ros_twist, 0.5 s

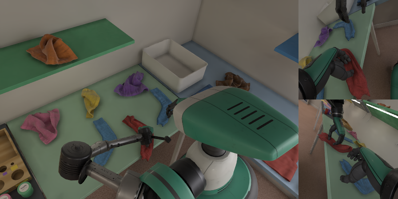R 380 -243 74, 16 27 -95, 50 80 32, 71, tips 15 4 124, 21 89 125, 4 89 125, -13 90 122, -27 91 108. L 377 -44 18, -1 0 -100, -67 74 1, 29, tips 15 -25 124, 21 -70 125, 4 -69 126, -13 -69 121, -27 -72 109. Base. Camera -58 438 1015, 48 -50 -72, -65 -76 9

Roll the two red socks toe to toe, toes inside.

right_twist: {linear: {x: 0.000, y: 0.000, z: 0.000}, angular: {x: 0.00, y: 0.00, z: 0.00}}
right_gripper: {position: 0.070}
right_thumb: {thumb_x: 0.000, thumb_y: 0.000, thumb_z: 0.000}
right_index: {index_x: 0.000, index_y: 0.000, index_z: 0.000}
right_middle: {middle_x: 0.000, middle_y: 0.000, middle_z: 0.000}
right_ring: {ring_x: 0.000, ring_y: 0.000, ring_z: 0.000}
right_little: {little_x: 0.000, little_y: 0.000, little_z: 0.000}
left_twist: {linear: {x: 0.002, y: -0.003, z: 0.007}, angular: {x: -0.02, y: -0.02, z: -0.01}}
left_gripper: {position: 0.031}
left_thumb: {thumb_x: 0.000, thumb_y: 0.002, thumb_z: 0.000}
left_index: {index_x: 0.000, index_y: 0.000, index_z: 0.000}
left_middle: {middle_x: 0.001, middle_y: -0.003, middle_z: -0.002}
left_ring: {ring_x: 0.000, ring_y: -0.004, ring_z: 0.000}
left_little: {little_x: 0.000, little_y: -0.003, little_z: 0.000}
cmd_vel: {linear: {x: 0.000, y: 0.000}, angular: {z: 0.000}}
